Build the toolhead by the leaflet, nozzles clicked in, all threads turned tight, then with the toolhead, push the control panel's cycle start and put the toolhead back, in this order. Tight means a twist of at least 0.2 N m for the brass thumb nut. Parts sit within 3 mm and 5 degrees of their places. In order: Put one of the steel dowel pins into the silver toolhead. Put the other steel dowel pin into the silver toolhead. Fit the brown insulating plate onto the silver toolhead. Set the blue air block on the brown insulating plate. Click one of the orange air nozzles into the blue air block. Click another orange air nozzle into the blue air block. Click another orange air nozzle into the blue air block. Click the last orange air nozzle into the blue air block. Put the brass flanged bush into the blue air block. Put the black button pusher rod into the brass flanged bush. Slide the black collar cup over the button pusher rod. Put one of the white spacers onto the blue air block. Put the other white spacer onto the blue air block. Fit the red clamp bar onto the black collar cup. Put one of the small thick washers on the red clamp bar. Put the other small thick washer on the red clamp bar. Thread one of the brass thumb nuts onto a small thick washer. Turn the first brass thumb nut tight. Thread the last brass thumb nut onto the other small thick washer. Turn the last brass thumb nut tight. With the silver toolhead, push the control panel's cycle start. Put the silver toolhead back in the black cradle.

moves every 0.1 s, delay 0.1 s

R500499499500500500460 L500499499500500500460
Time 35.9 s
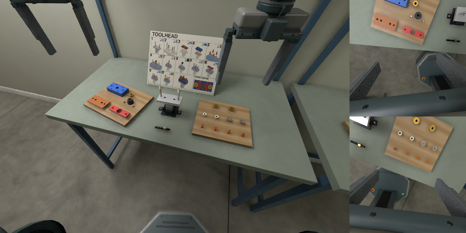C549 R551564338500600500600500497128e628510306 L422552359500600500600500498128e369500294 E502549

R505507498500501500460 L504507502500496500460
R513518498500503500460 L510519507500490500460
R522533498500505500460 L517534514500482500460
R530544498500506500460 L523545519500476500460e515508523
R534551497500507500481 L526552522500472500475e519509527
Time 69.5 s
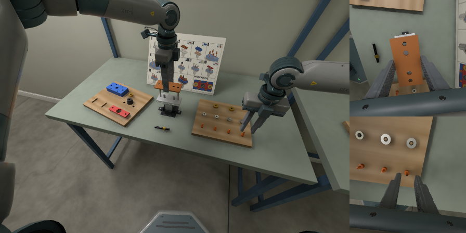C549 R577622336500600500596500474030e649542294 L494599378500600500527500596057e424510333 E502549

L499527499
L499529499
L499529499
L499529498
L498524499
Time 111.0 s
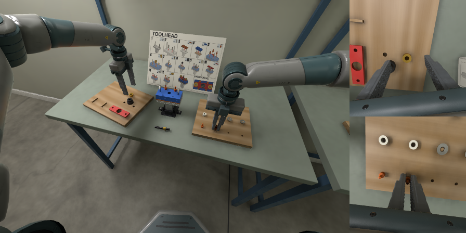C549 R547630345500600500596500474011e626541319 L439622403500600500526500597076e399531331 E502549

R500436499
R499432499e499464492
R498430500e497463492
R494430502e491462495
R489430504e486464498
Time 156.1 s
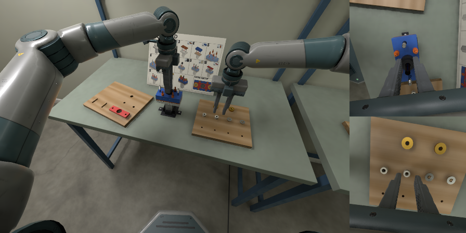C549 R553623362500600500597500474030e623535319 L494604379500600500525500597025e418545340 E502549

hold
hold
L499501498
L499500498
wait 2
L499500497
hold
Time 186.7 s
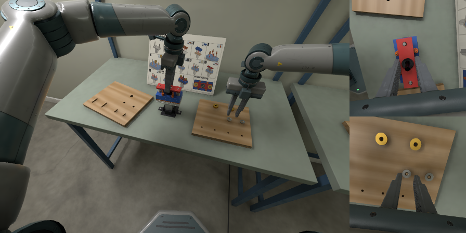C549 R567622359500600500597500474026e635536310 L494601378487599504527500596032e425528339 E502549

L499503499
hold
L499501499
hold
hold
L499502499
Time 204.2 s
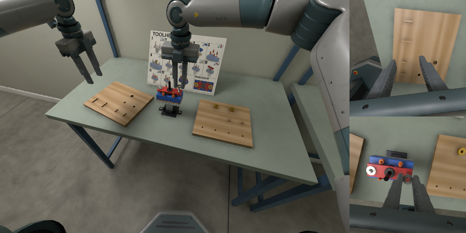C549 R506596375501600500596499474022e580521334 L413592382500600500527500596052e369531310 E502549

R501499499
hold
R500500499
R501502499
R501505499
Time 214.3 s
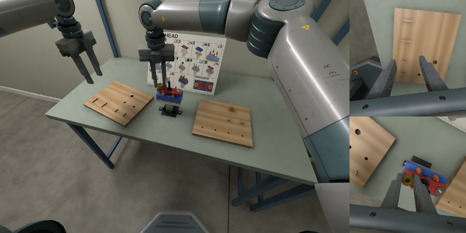C549 R484600381500600500600500491026e557526337 L413592382500600500527500596052e368531310 E502549

R501501498500573500500e492491498
R501501498500574500500
R501501498500574499500
R501501498500574500500
R501501498500573500500
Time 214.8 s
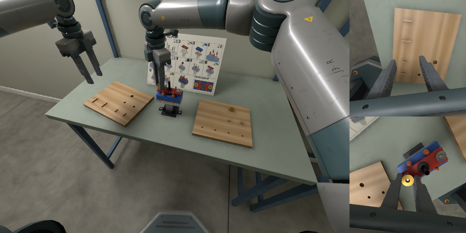C549 R484600381500600500545500410026e556522336 L413592382500600500527500596052e368531310 E502549

R501501498500573500500e490489496
R501501498500573500500
R501501498500574500500
R501501498500574500500
R501501498500574500500
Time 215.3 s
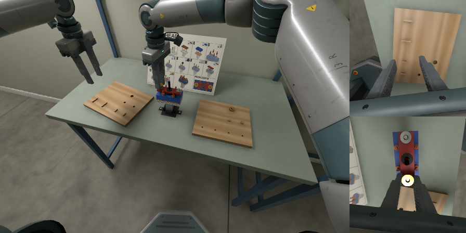C549 R484600381500600500448500415026e554516334 L413592382500600500527500596052e368531310 E502549

R501500498500574500500
R501500498500573500500e485487494
R501500498500573499500
R500500498500573499500
R501500499500573499500
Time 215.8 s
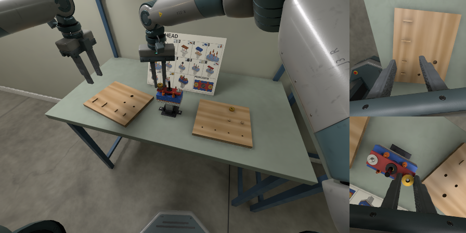C549 R484600381500600500400500500026e550510331 L413592382500600500527500596052e368531310 E502549

R501500499500573500500
R501500499500573500500
R501500498500573500500e479488490
R501500498500573499500
R501500498500573499500
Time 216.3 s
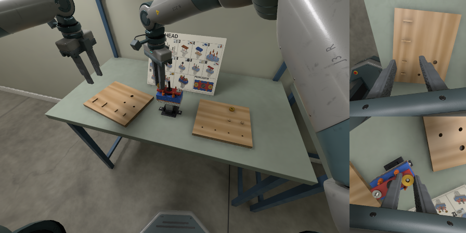C549 R484600381500600500448500585026e544504327 L413592382500600500527500596052e368531310 E502549

R501500499500570499500
R501500499500551500500
R501500499500529500500
hold
hold
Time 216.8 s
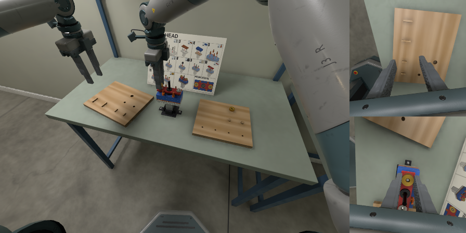C549 R484600381500600500527500596026e537499323 L413592382500600500527500596052e369531310 E502549

hold
hold
R501500498500499500510
R501500498500499500509
hold
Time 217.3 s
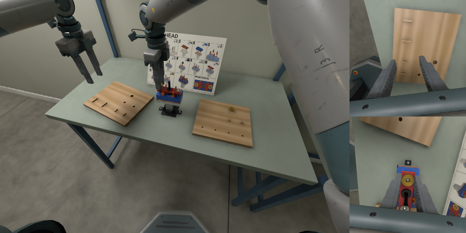C549 R484600381500600500531500595036e537499322 L413592382500600500527500596052e369531310 E502549

hold
R501499499500488500500e508511509
R501499498500466500500e525524520
R501499499500446500500e534533525
R502499500500433501500
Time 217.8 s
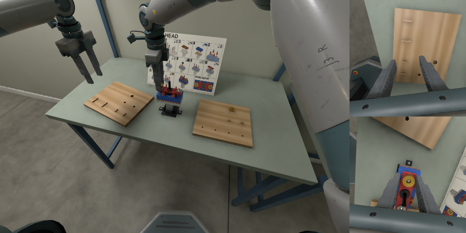C549 R484600381501600500511500599035e540501324 L413592382500600500527500596052e369531310 E502549

R502499501500429501500
R501499499500428501500
R501498499500428500500
R501499499500427500500
R502499499500427500500
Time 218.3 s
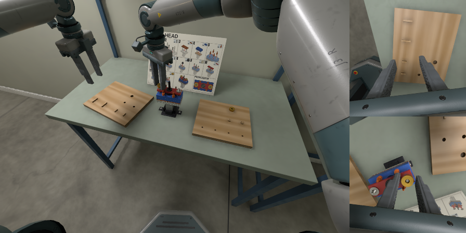C549 R484600381501600500423501564035e550511331 L413592382500600500527500596052e368531310 E502549

R501500499500427501500
R501500498500428501500
R501499498500428501500
R501499498500428501500e503516506
R501499499500427500500
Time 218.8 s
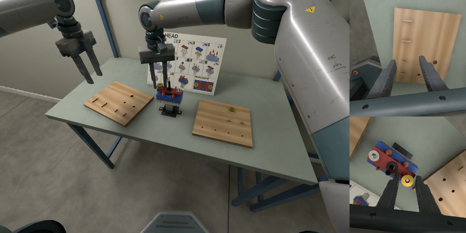C549 R484600381500600500405500469035e554517334 L413592382500600500527500596052e368531310 E502549

R501499499500427500500
R501499499500427500500
R501499499499427500500
R502500499499427500500
R501500499499427500500
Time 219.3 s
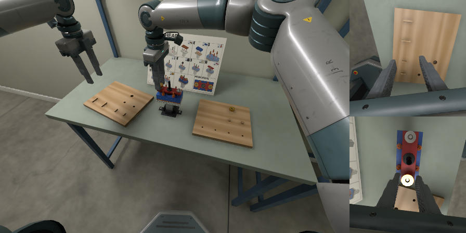C549 R484600381501600500476500403035e556522336 L413592382500600500527500596052e368531310 E502549

R501499498500427501500e500512504
R501499498500427501500
R501499499500427501500
R501499498500427500500
R501500499500428500500
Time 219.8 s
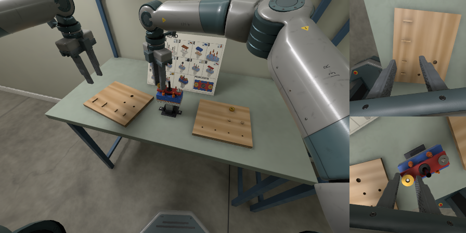C549 R484600381500600500570500429035e557527337 L413592382500600500527500596052e368531310 E502549

R501499499500428500500
R501499499500427500500
R501499499500427500500e497509502
R501499498500427500500
R501499499500439500500
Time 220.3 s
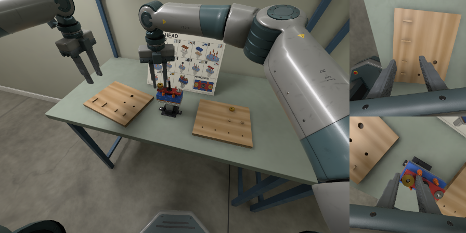C549 R484600381500600500598500522035e558531338 L413592382500600500527500596052e368531310 E502549

R501499498500461500500
hold
R501499499500494500500
hold
R501499499
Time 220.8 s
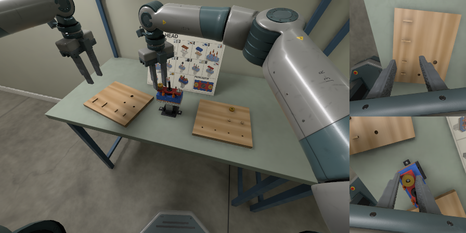C549 R484600381500600500579500562035e558533338 L413592382500600500527500596052e368531310 E502549

hold
hold
hold
R502499498
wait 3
R501499499500500500465
hold
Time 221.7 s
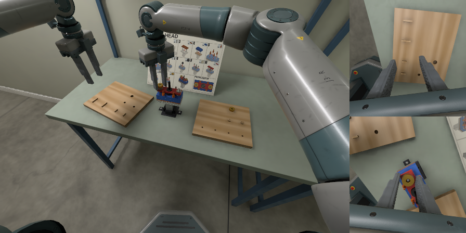C549 R484600381500600500579500562035e558533338 L413592382500600500527500596052e368531310 E502549

hold
hold
R501499498500504500500
R501499498500523500500
R501499498500544500500
R501499498500561500500
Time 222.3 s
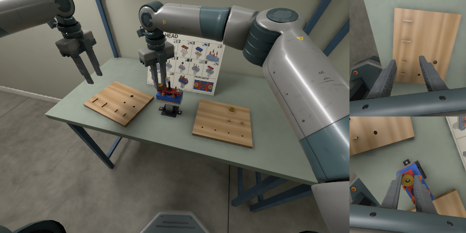C549 R484600381500600500582500557026e558533338 L413592382500600500527500596052e368531310 E502549

R501499498500569500500e495494499
R501499499500572500500
R501499499500573499500
R501499499500573499500
R501499498500573499500e493491498
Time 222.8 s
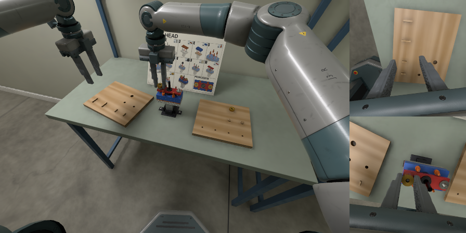C549 R484600381500600500595500470026e558530338 L413592382500600500527500596052e368531310 E502549

R502499498501573499500
R502499498501573499500
R501500498500573500500
R501500498500572500500
R502500498500572500500
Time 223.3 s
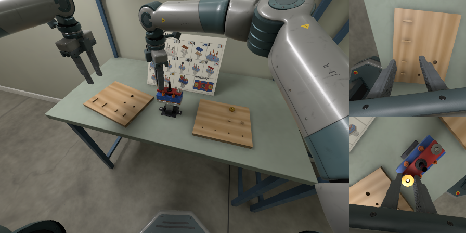C549 R484601381500600500525500403026e557526337 L413592382500600500527500596052e369531310 E502549

R501500498500572500500e491489497
R502500498500573499500
R501500498500573499500
R502500498500573499500
R502500499500573500500
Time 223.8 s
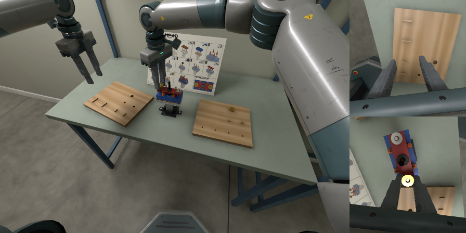C549 R484601381500600500439500421026e555520335 L413592382500600500527500596052e368531310 E502549

R502500499501573500500
R502500499501573499500
R501500498500573499500
R501500498500573499500e486488494
R501500498500573499500
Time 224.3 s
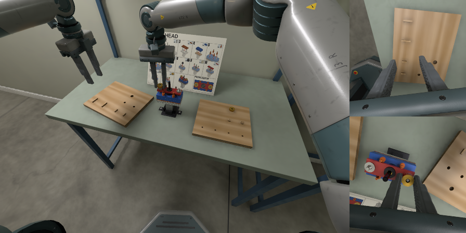C549 R484601381500600500401500510026e553515333 L413592382500600500527500596052e368531310 E502549

R501500498500572499500
R501500498500572499500
R501500498500572499500
R501500498500573500500
R501499498500569500500
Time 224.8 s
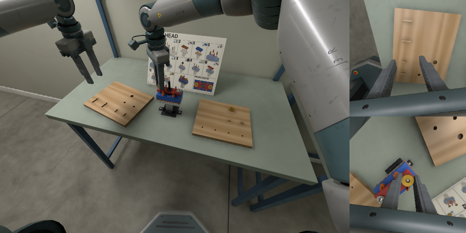C549 R484601381500600500465500594026e549509330 L413592382500600500527500596052e368531310 E502549

R501499498500551500500
hold
R501499499
hold
hold
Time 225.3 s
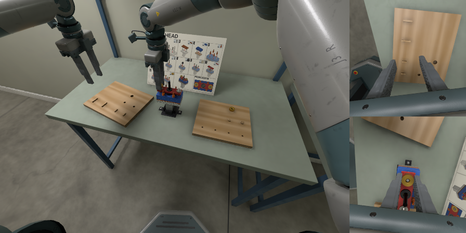C549 R484601381500600500528500596026e545505327 L413592382500600500527500596052e369531310 E502549

hold
R501499498500500500510
R501499499500500500509
hold
hold
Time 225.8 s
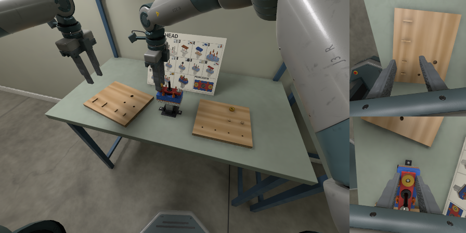C549 R484601381500600500529500596036e545505328 L413592382500600500527500596052e369531310 E502549

R501499499500488500500
R501499498500466500500
R501499498500445500500e507513507
R502499498500432500500
R502499499500427501500
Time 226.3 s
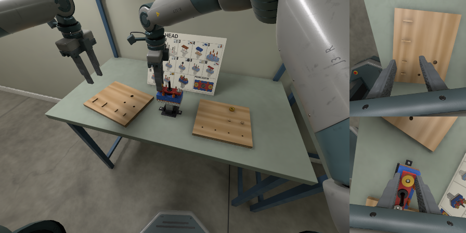C549 R484601381500600500501500600035e547507329 L413592382500600500527500596052e369531310 E502549

R501499499500426501500
R501499499500426501500
R501499499500426501500
R501499499500425500500
R501499499500425500500
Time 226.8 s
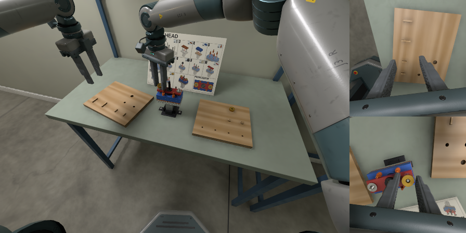C549 R484601381500600500421500561035e552513332 L413592382500600500527500596052e368531310 E502549

R501498499500426500500
R501499499500426501500e503516506
R501499498500426501500
R501499499500425501500
R501499498500426500500
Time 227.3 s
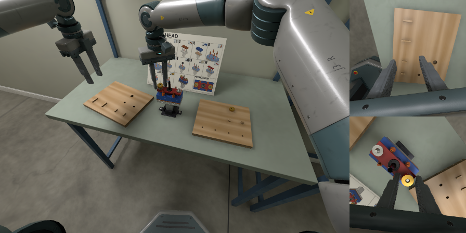C549 R484600381500600500411500454035e555519334 L413592382500600500527500596052e368531310 E502549

R501498499500426500500
R501499499500426500500
R501499499499425500500
R501499499499425500500e499513503
R501499499499425500500
